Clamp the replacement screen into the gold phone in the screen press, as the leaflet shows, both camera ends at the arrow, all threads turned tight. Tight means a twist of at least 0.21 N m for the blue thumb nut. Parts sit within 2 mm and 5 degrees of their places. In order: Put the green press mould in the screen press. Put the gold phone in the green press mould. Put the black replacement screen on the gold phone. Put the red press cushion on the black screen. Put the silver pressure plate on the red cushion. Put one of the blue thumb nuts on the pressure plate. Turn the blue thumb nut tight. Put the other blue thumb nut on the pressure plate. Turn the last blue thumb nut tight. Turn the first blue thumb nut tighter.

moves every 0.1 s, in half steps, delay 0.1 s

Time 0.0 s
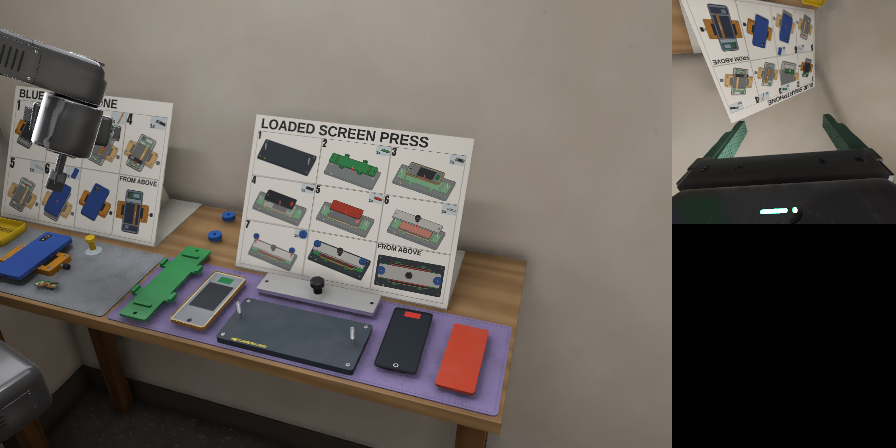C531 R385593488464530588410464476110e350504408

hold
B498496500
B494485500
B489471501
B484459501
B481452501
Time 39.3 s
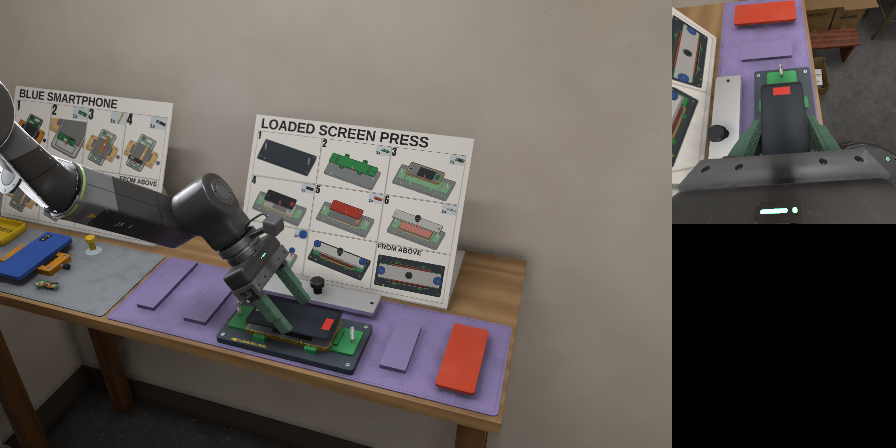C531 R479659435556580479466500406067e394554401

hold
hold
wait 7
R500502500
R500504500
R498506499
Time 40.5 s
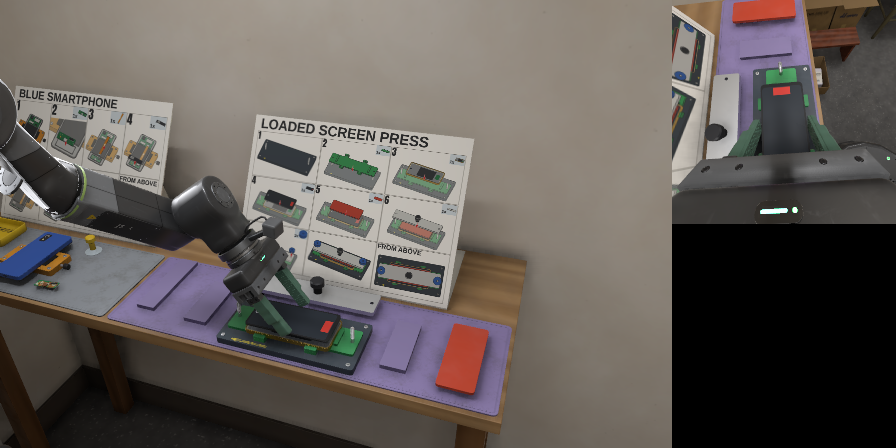C531 R479660435556581480466500406067e394554401

R498506499
R498506499
R498504499
R498502499
hold
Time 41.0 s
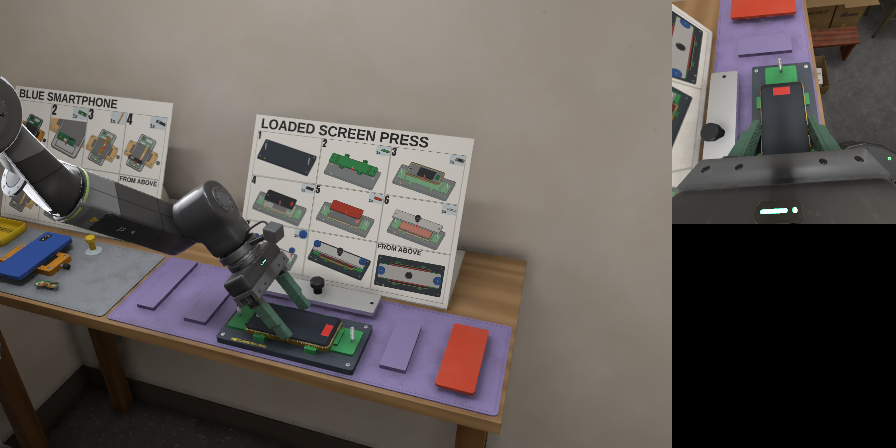C531 R479662435556581480466500406067e395554402

hold
R498500499500502500510
R498500499500502500508
R498500499500500500500
hold
hold
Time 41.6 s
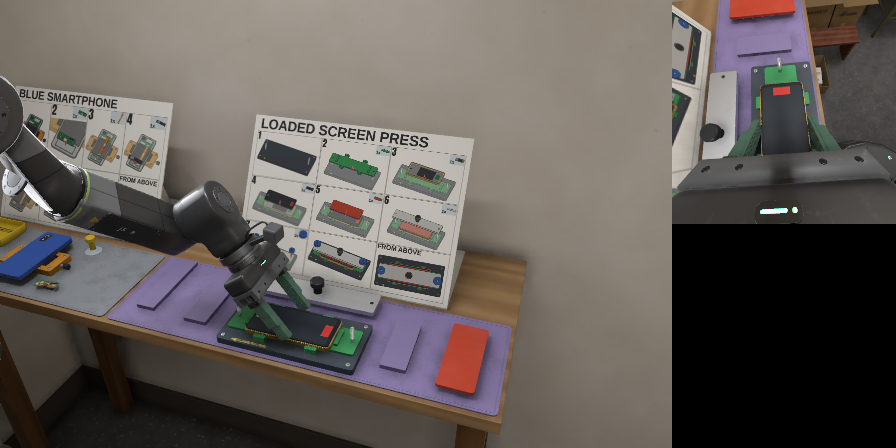C531 R479662435555581479465500406075e395554402

R500498500
hold
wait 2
R498492499
R501486498500500500460
R501488498500500500460
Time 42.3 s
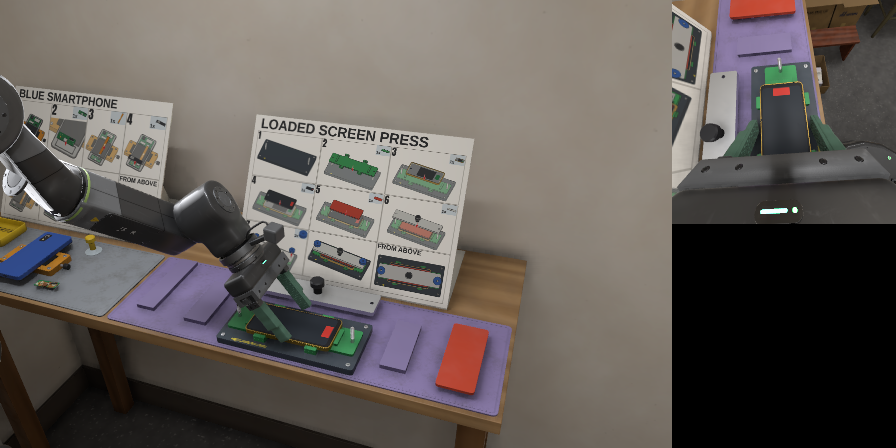C531 R479661435555581479465500406075e395554402

R498494499500500500460
R498500499
R498502499500500500460
R498504499500500500469
R498506499
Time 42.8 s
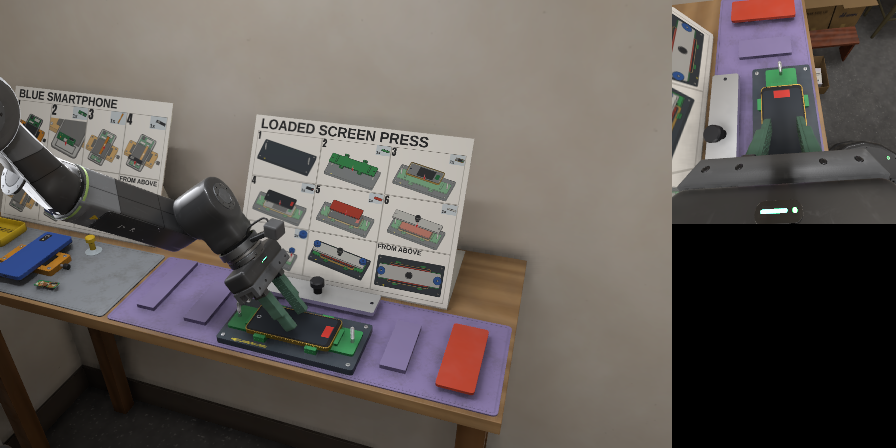C531 R480660435555581479465500406035e395554402

R498506499
R498504499
R496502499
R494500498
R497500497
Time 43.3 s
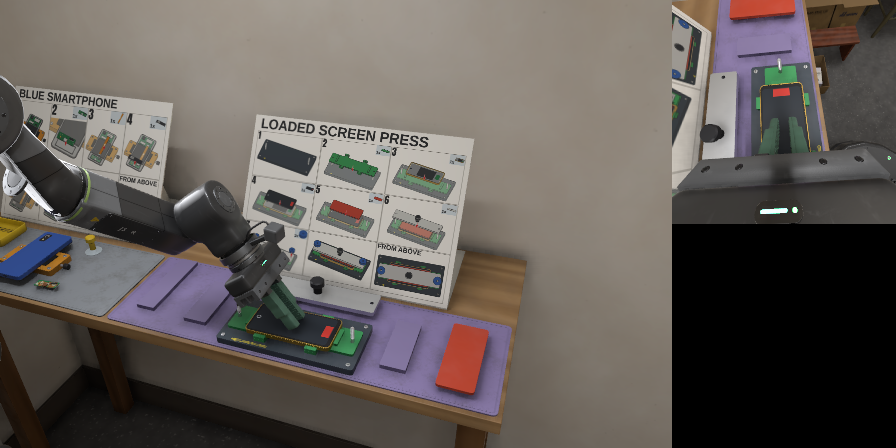C531 R479662435555581479465500406014e395554402

R503500500
R506500502
R506500502
R501500498
R497500497
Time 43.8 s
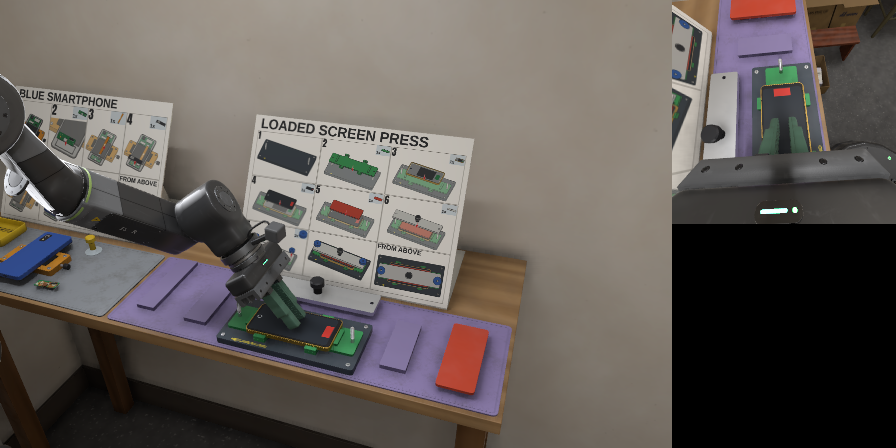C531 R480662435555581479465500406014e396554402

R494494498
R496486499500500500540
R498472499500500500540
R498462499500500500540
R498464499500500500540
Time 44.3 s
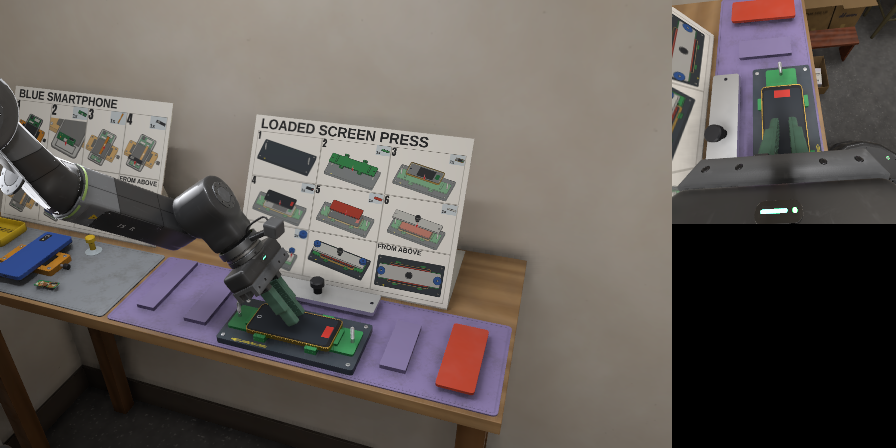C531 R479658435555581479465499406016e393553400

R500472500501500498540
R500484500500500500524
R498490499500500500500
hold
hold
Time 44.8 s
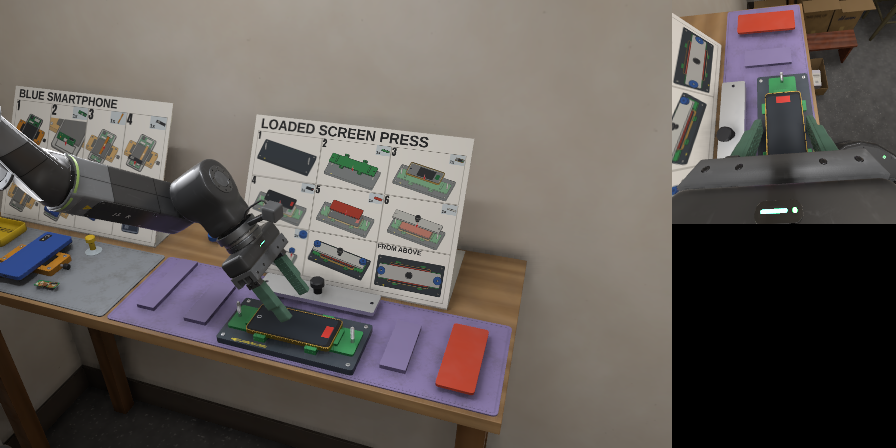C531 R479652435555581480465500406072e391552398

hold
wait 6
R515500495500490500500
R535500491500478500500
R547500486500470500500
R553498485501464498500
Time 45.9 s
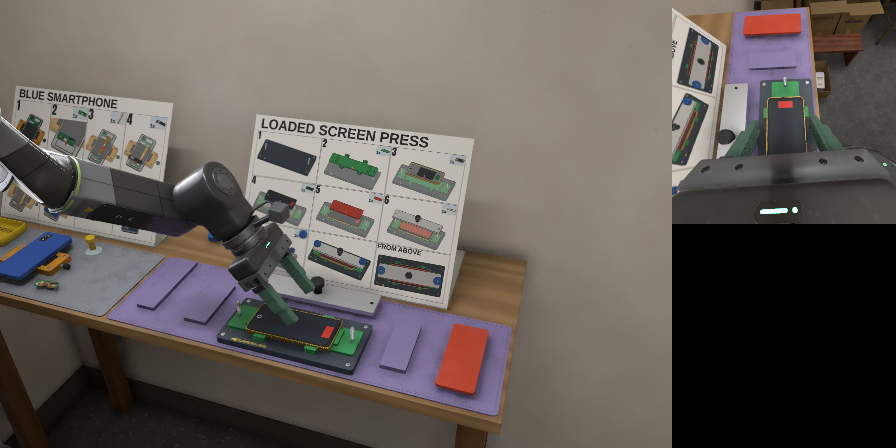C531 R485653434557581486476500403072e393552396

R556498485501462498500
R556500485501462498500
R556500485501462498500
R556498485500462497500
R554498486498462499500
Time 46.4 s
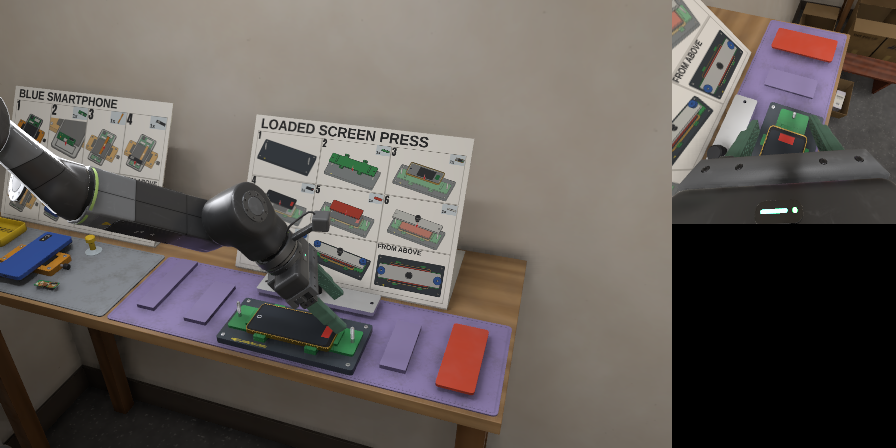C531 R500653430559580508512501401072e400553392

R553500485500462500500
R554500484500462500500
R553500482498462499500
R552500487498462499500
R552500487500462500500
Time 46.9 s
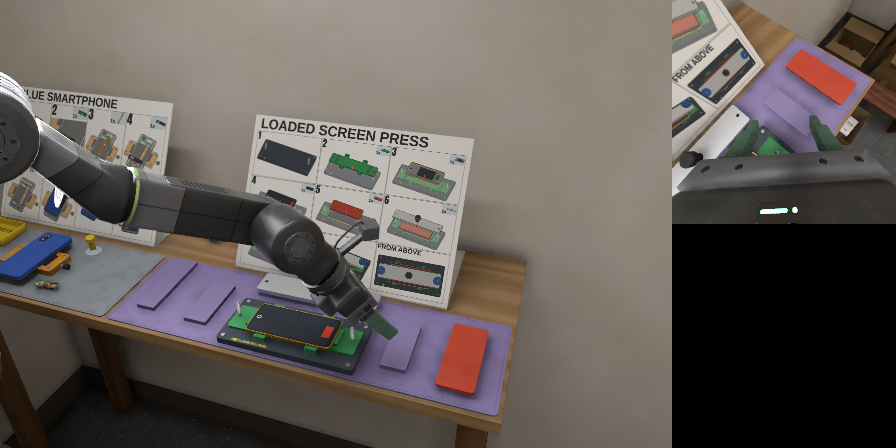C531 R516653426553580528546500411072e411556390

R552498487501462498500
R550498485501460498500
R549498484500460500500
R550498482500462500500
R549500484501462498500
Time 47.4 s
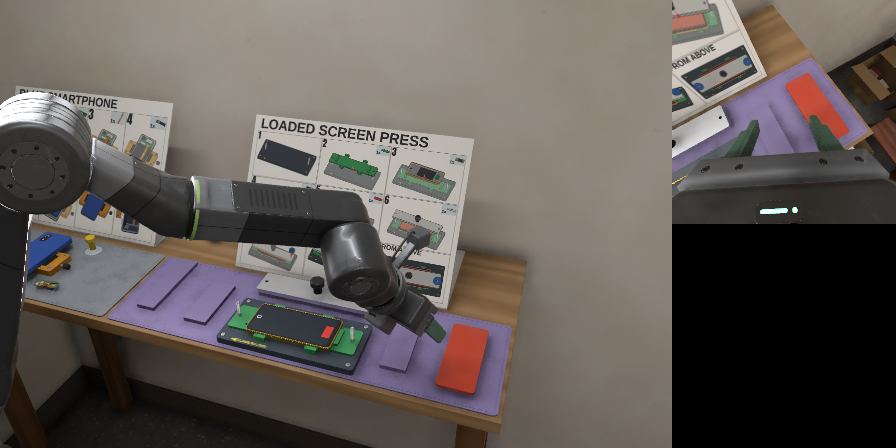C531 R531653422540580545575501433072e426564386

R546500484500464497500
R540498485498468499500
R535498488500474500500
R525500490501480498500
R517498493501486498500
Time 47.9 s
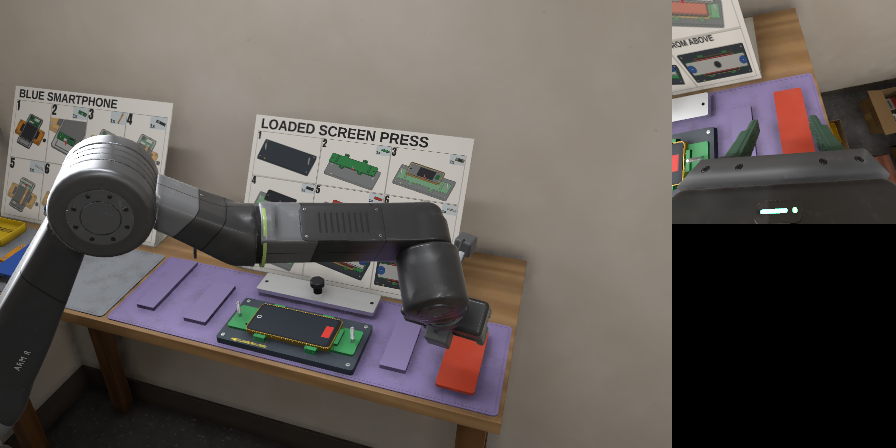C531 R543654418525580555591500459072e440575383

R510496495500492500500
hold
hold
hold
hold
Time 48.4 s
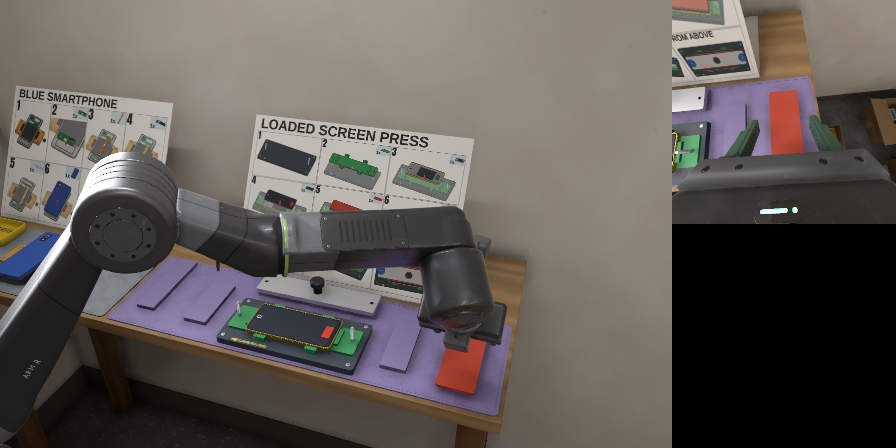C531 R545654418522580556593500463072e442577383

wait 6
R499516504
R502532510
R502540510
R502536507
R499532504
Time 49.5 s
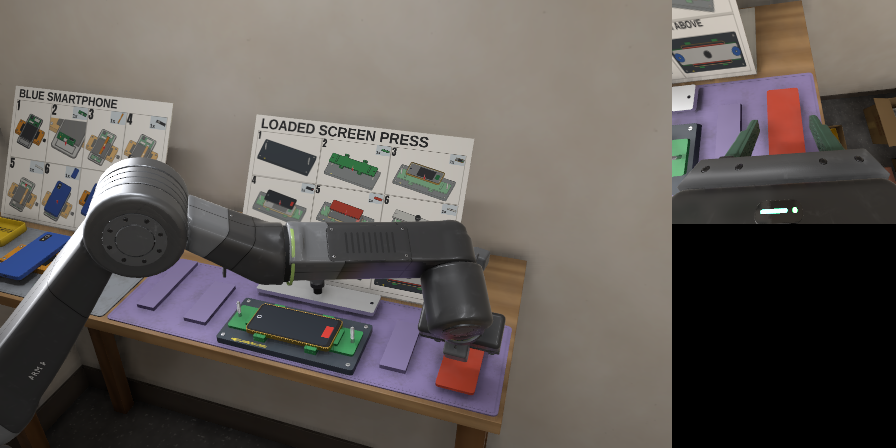C531 R545662420522580556593500463072e445580384

R499524502500500500460
R498512499500500500460
R498504499500500500460
R498498499501500498460
R498498499500500500490
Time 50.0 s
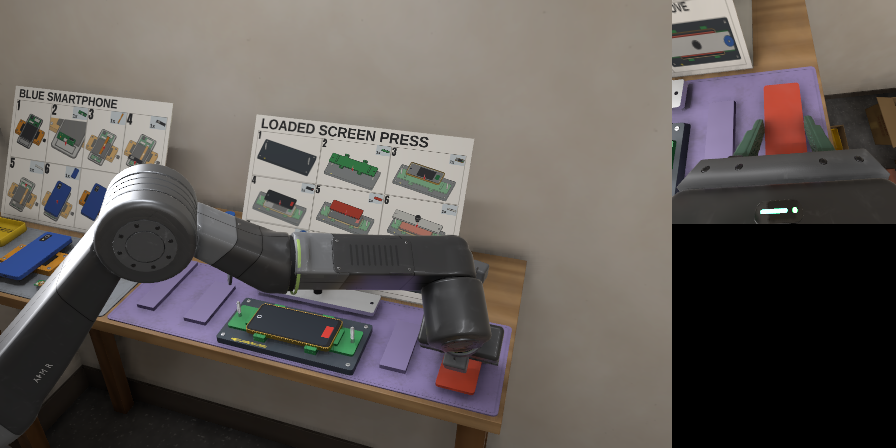C531 R546666420522579557593500463057e446581384

R498498499500500500490
R497498500500500500490
hold
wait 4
R497468500
R493438502501504498500
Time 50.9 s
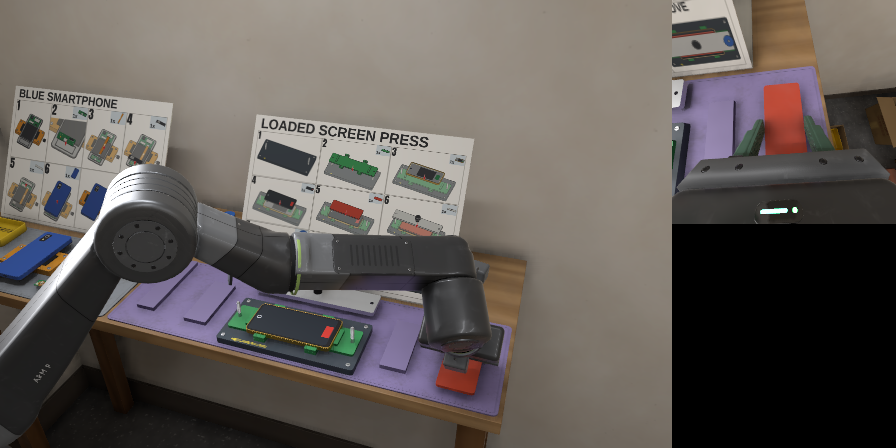C531 R546666420522580556593500463057e447581384

R475432505500516497500
R455446511500528500500
R447466515500536500500
R447488515500538500500
R444498515500536500500
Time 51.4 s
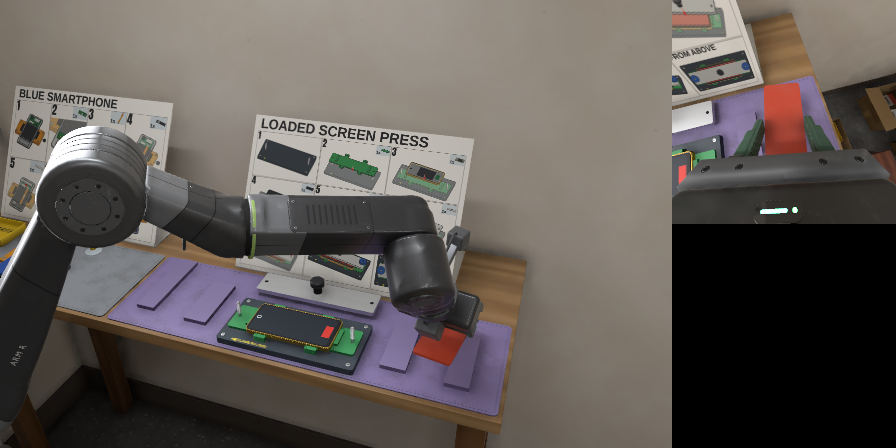C531 R537652422535579550582500443057e429566386

R443498514500536500500
R444496512500538500500
R444498512499538502500
R444500512499538502500
R444498512500538500500
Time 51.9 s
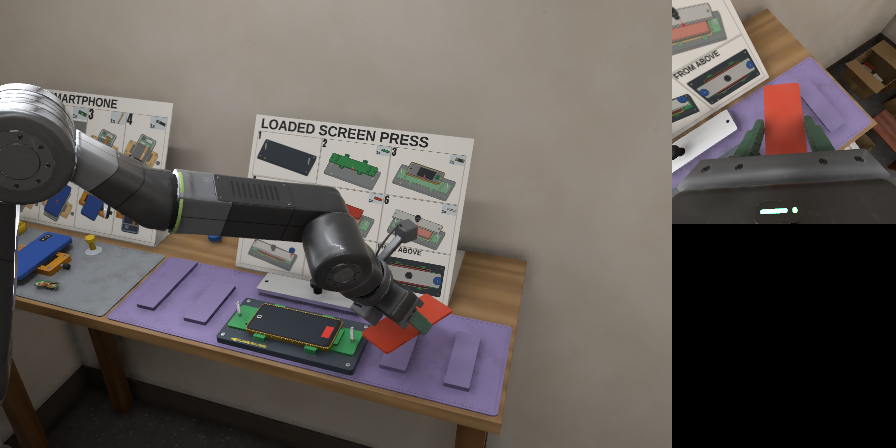C531 R522652426549580535557500418057e413557390

R443498514500538500500
R441498512500538500500
R443498514501538498500
R443498514501538498500
R441498512500538500500
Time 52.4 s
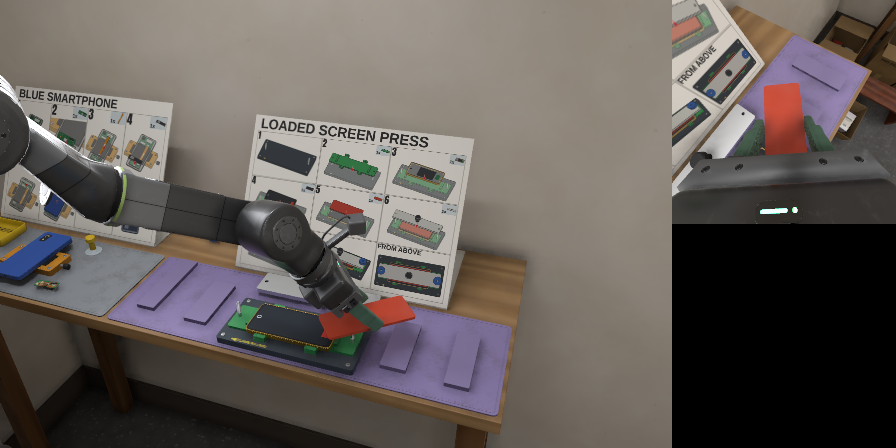C531 R506652429559580515525500403057e401553392

R443498511500538500500
R443500511501540498500
R441500510501540498500
R441498510502538501500
R443500511502536501500
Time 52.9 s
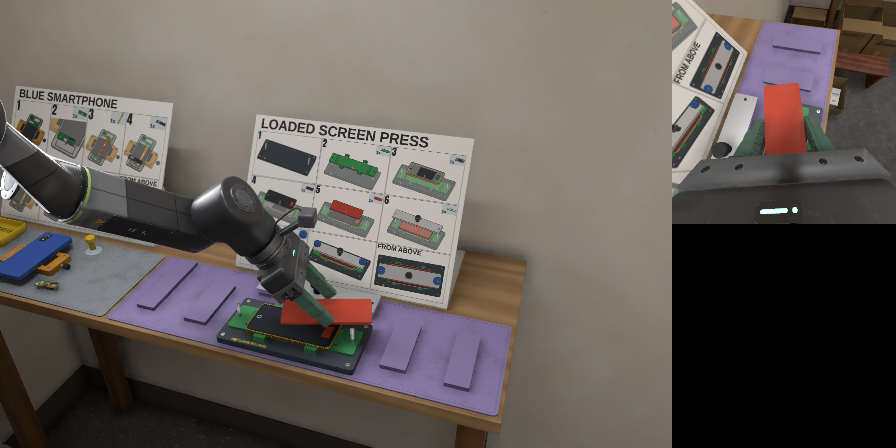C531 R490652432561579493488500401057e394552395

R451508510500532500500
R458518508500526500500
R472528505500516500500
R487532502
R496524499500502503500
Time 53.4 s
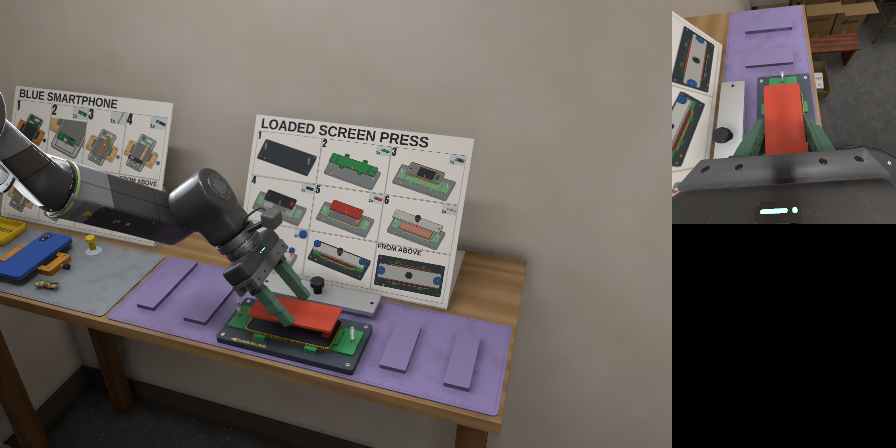C531 R480657435558579479466500406057e393553401

R498510499
hold
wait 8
R498500499
R498502499
R498504499501500498500
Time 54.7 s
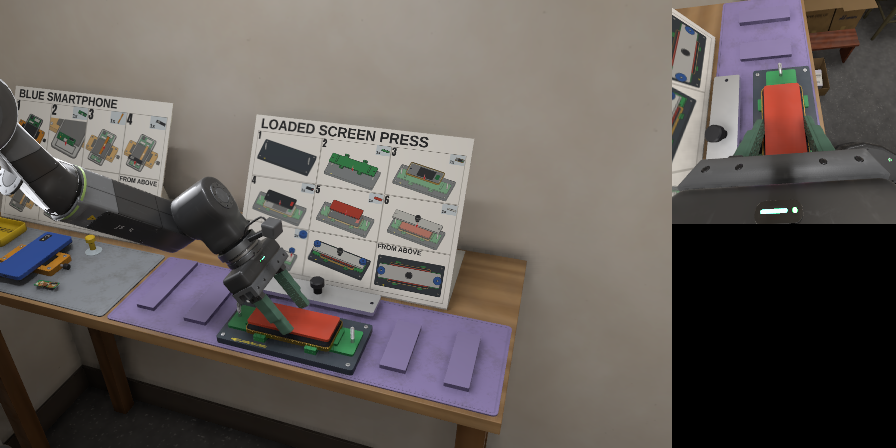C531 R479660435557580479465500406057e394554401

R498506499
R498504499
R498502499
R498502499
hold
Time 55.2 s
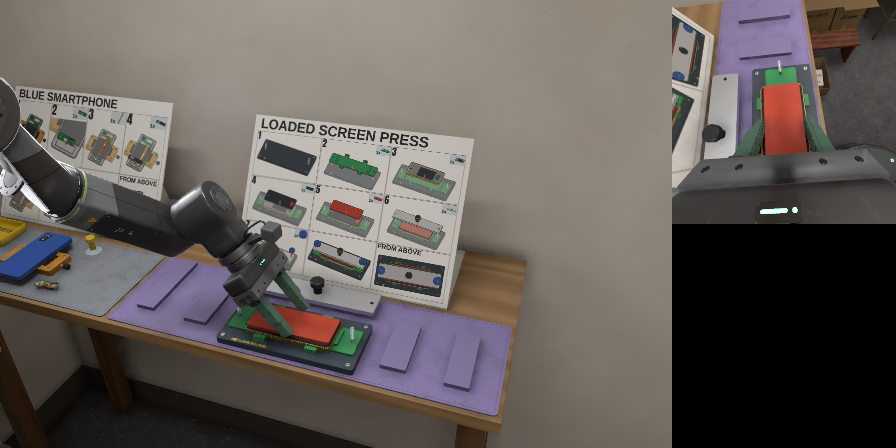C531 R479661435557580480465501406057e395554402

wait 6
R500500500500500500513
hold
hold
hold
R498498499
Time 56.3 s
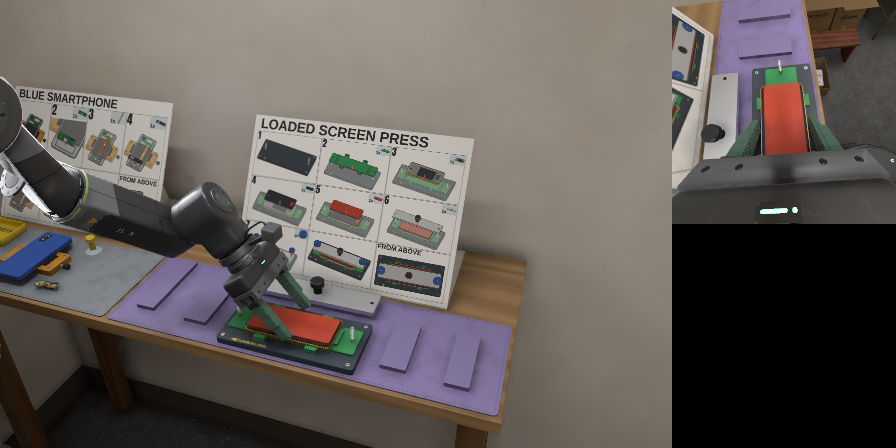C531 R479661435557579480465501406070e395554402

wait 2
R500478503500494500475
R502458507500486500500
R504458511500478500500
R507472517499470502500
R508482521499464502500
